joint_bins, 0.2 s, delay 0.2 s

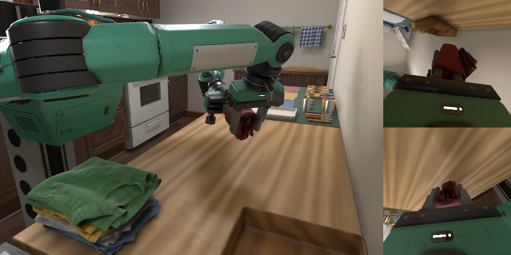R joints 100 14 -94 72 -59 86 -76, 625 30 150, -25 28 -93, -73 -68 -1, 52. L joints 113 42 -124 122 -7 -28 -68, 612 41 163, 66 -70 -27, 72 69 -1, 19. Torso joints 502. Base. Camera 773 -576 352, -41 85 -32, 90 43 -1

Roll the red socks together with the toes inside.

128 127 128 126 128 128 128 174 128 128 128 128 128 128 128 45 128 128 128 128
